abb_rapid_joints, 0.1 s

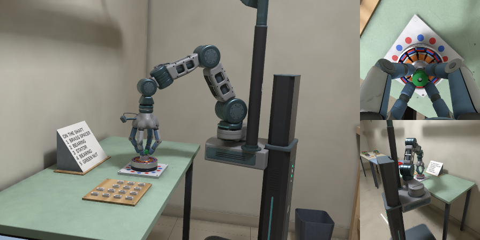R joints -95 48 23 102 0 55 127, 314 450 90, 0 0 -100, 18 -98 0, 34, tips 0 -26 157, 26 0 157, 0 27 158, -26 0 158. Torso joints 567. Base. Camera -429 1643 456, 43 -89 -16, -89 -45 5
MoveAbsJ [-95.0,48.1,22.9,102.0,0.2,55.0,126.5], vmax, fine, tool0;
g_MoveTo 33.9;
Set_thumb [0.0,-26.3,157.5];
Set_index [26.1,0.0,157.1];
Set_middle [0.0,26.6,157.9];
Set_ring [-26.3,0.0,157.5];
Set_torso [567.1];
Set_base [0.0,0.0,0.0];

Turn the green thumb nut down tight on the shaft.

MoveAbsJ [-91.8,44.0,21.5,103.9,0.1,54.4,100.1], vmax, fine, tool0;
g_MoveTo 37.8;
Set_thumb [0.0,-28.7,157.5];
Set_index [28.8,0.0,157.1];
Set_middle [0.0,29.3,157.9];
Set_ring [-28.3,0.0,157.6];
